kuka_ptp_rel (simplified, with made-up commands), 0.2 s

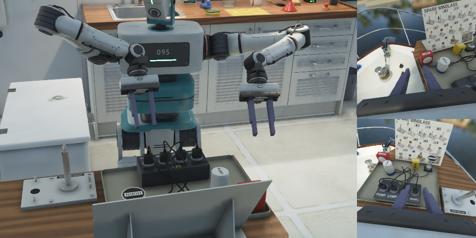R joints 131 31 -116 138 -117 70 108, 451 -92 191, 71 8 -70, 11 -99 -1, 46. L joints 124 70 -121 127 -125 56 66, 548 281 190, 76 -6 -64, -8 -100 0, 46. Torso joints 319. Base. Camera 1799 -179 860, -89 13 -43, 14 99 1

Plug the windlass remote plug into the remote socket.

END
